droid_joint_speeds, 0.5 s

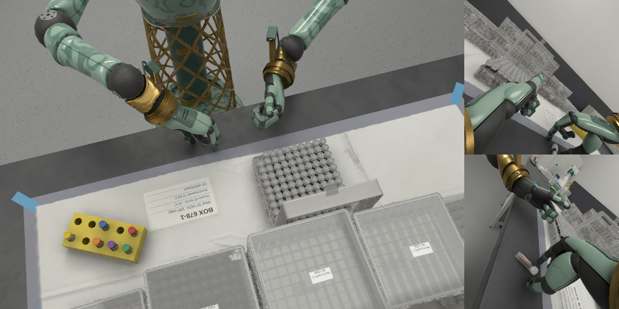R joints 101 24 89 63 -69 -59 -25, 517 -46 13, 7 5 -100, 50 86 8, 18, tips 13 18 105, 13 61 106, 5 37 63. L joints 98 46 64 106 -43 29 46, 510 36 57, 26 -97 0, -97 -26 0, 0, tips 53 -81 67, 19 -42 60, 4 -42 62. Torso joints 573. Camera 891 -72 705, -43 10 -90, 26 97 -2

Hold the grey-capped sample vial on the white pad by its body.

[-0.01, 0.00, -0.01, 0.00, 0.00, 0.01, 0.00, 0.89, 0.000, 0.012, 0.000, -0.001, -0.014, 0.000, 0.000, 0.000, 0.000, 0.00, 0.00, 0.00, 0.00, 0.00, 0.00, 0.00, 1.00, -0.009, -0.005, -0.002, 0.000, -0.001, -0.010, 0.000, -0.001, -0.011, 0.000]
